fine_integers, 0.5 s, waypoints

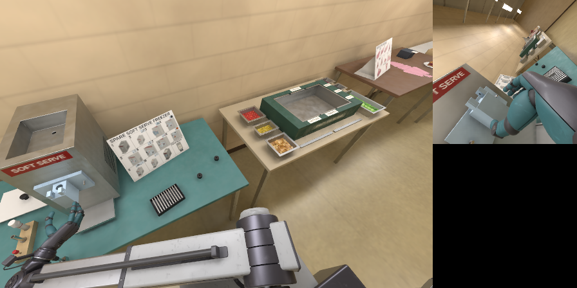R 520 577 274, 100 2 4, 2 -100 2, 66, tips 15 7 122, 21 89 123, 4 88 123, -12 86 119, -27 88 104. Base. Head -26 48. Camera 24 139 961, 60 -29 -75, -43 -90 0
52041,57680,27383,21730,494,22664,6634,1502,700,12199,2103,8861,12255,406,8806,12298,-1228,8604,11930,-2744,8830,10448,0,0,0,-4500,8456

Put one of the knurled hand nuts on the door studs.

52039,57680,27384,21731,494,22662,9310,1496,-945,12162,2403,10261,11956,626,10499,12306,-958,3189,7917,-1820,3311,7193,1,-2,0,-4500,8456
